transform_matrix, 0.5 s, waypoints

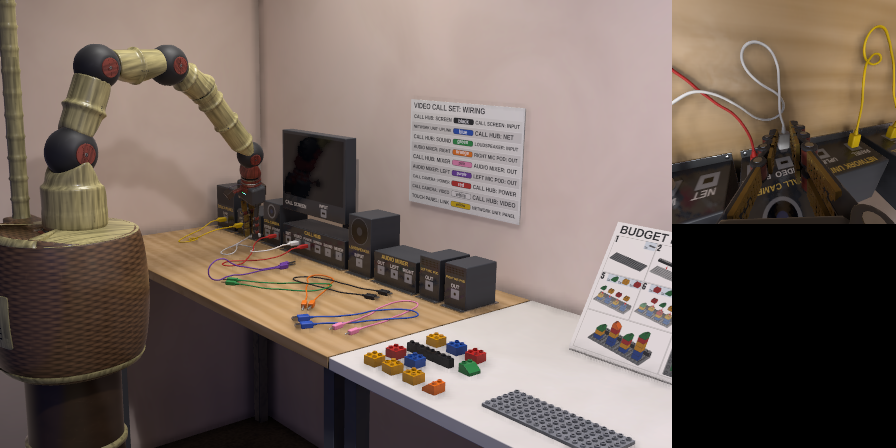R 715 176 852, 21 27 -94, 4 96 28, 19. Base. Camera -859 -1937 1451, 66 72 -21, 74 -68 0
matrix: -0.977 0.036 0.210 0.715 0.093 0.960 0.265 0.176 -0.192 0.279 -0.941 0.852; gripper: 0.019
base: 0.000 0.000 0.000

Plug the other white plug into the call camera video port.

matrix: -0.976 0.032 0.214 0.726 0.090 0.960 0.265 0.175 -0.197 0.278 -0.940 0.853; gripper: 0.000
